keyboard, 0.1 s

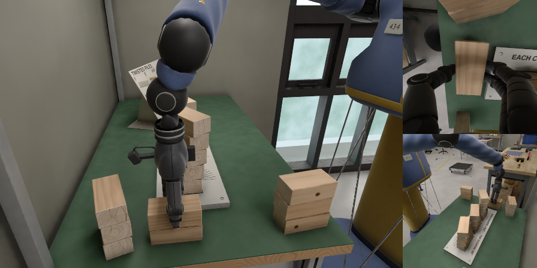R -62 402 456, 0 100 0, -15 0 99, 55, tips 0 -39 177, 15 39 178, -15 39 178. Base. Camera 486, 0 43 90, 100 0 0

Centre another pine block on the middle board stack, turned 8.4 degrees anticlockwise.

> r10 w1 x15 thumb 0 1 0 middle 0 -1 0
